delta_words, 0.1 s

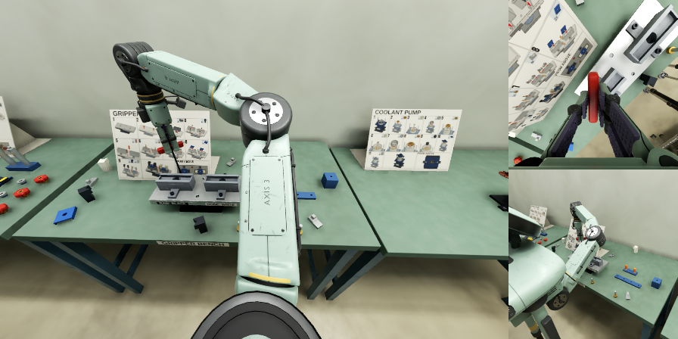R -283 313 484, 0 100 0, 58 0 -81, 15. Base. Head 1 41. Camera 539, 0 65 76, 100 0 0

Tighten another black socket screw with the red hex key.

R left 1 up 8 ccw 7 close 15 B500500500
